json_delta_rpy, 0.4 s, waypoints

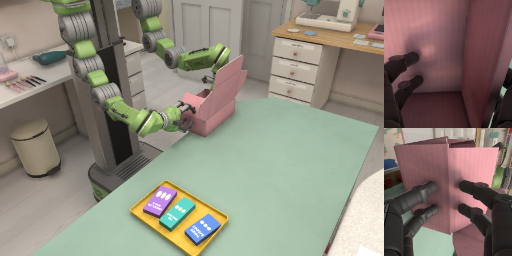R 557 -105 880, 0 93 -36, 0 36 93, 28, tips 18 -22 147, 18 23 146, -18 22 146, -18 -22 146. L 578 96 820, 0 6 -100, 1 100 6, 76, tips 18 45 147, 18 -46 146, -18 -44 146, -18 45 146. Base. Camera 1199 -887 1517, -52 64 -57, 79 61 -3

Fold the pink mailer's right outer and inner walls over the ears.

{"right": {"position": {"x": 0.6, "y": 4.5, "z": -14.5}, "rotation": {"roll": -6.6, "pitch": 0.2, "yaw": -0.3}, "grip": 0.12, "thumb": {"thumb_x": 0.0, "thumb_y": -0.4, "thumb_z": 0.0}, "index": {"index_x": 0.0, "index_y": -2.1, "index_z": 0.4}, "middle": {"middle_x": 0.0, "middle_y": -0.2, "middle_z": 0.1}, "ring": {"ring_x": 0.0, "ring_y": -0.3, "ring_z": 0.1}}, "left": {"position": {"x": -1.4, "y": 1.2, "z": -6.1}, "rotation": {"roll": 0.9, "pitch": 0.3, "yaw": -0.1}, "grip": 0.59, "thumb": {"thumb_x": 0.0, "thumb_y": 0.2, "thumb_z": 0.0}, "index": {"index_x": 0.0, "index_y": 2.0, "index_z": 1.0}, "middle": {"middle_x": 0.0, "middle_y": -3.5, "middle_z": 0.0}, "ring": {"ring_x": 0.0, "ring_y": 0.3, "ring_z": 0.0}}, "base": {"forward": 0.0, "left": 0.1, "turn_left": 0.0}}
